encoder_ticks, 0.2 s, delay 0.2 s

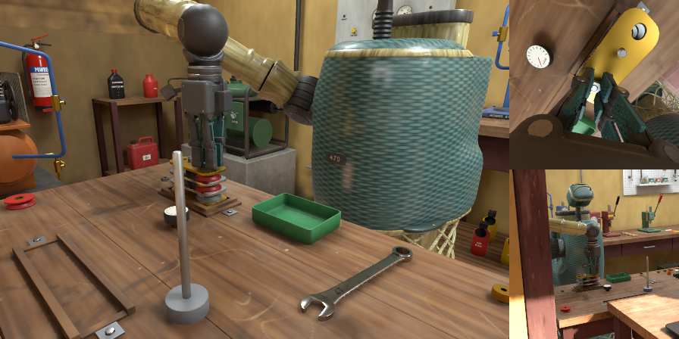R joints 127 37 70 124 -64 -77 -38, 547 -45 898, 1 0 -100, -89 -46 -1, 12. Torso joints 415. Camera 880 506 1075, -60 -74 -30, -77 63 0
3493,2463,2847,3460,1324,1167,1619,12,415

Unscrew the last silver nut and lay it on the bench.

3424,2479,2922,3460,1294,1110,1075,0,416
